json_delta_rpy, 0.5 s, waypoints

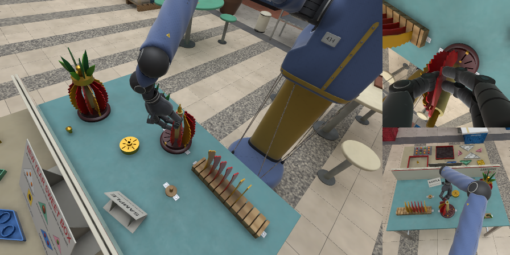R 821 -354 190, -36 21 -91, 30 -90 -33, 0, tips 0 -20 177, 15 1 171, -15 1 170. Base. Camera 1217 13 813, -55 -36 -76, -67 74 13

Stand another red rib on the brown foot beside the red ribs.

{"arm": {"position": {"x": 0.0, "y": 0.0, "z": -6.0}, "thumb": {"thumb_x": 0.0, "thumb_y": 8.9, "thumb_z": -3.1}, "index": {"index_x": 0.0, "index_y": -6.9, "index_z": -3.7}, "middle": {"middle_x": 0.0, "middle_y": -7.3, "middle_z": -3.8}}}
